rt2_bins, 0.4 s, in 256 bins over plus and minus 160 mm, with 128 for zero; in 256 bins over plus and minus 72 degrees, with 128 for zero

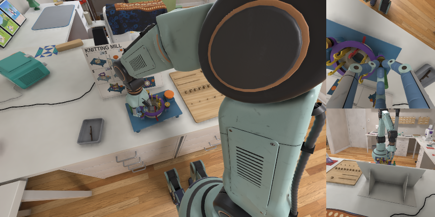R 390 196 134, -1 0 -100, 5 100 0, 8, tips 0 -12 147, 11 6 147, -11 6 146. Camera 49 189 642, 53 -16 -83, -30 -96 0

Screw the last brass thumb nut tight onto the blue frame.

0 128 128 124 128 128 63 240 128 128 128 128 128 128 128 128 128
